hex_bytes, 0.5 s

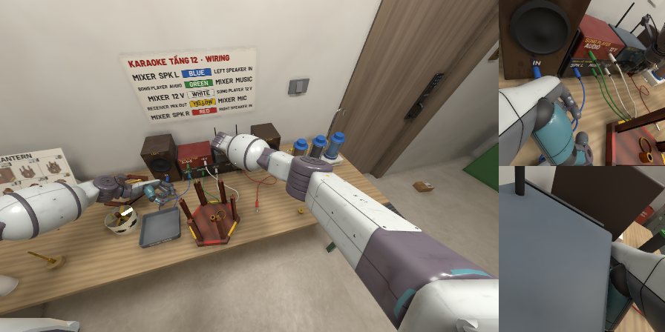R -43 703 689, -9 99 5, 97 7 23, 6, tips 23 39 133, 27 74 135, 9 56 78. L -369 668 451, 80 54 -27, -8 -35 -93, 15, tips 24 -33 133, 26 -83 135, 9 -54 93. Base. Head 0 45. Camera 744, 0 71 71, 100 0 0

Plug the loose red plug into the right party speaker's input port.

800800800800800800DF680B7E68027F78367FD8007EA8AE800800800800800800DFC800800800800800800800800800800800800800800
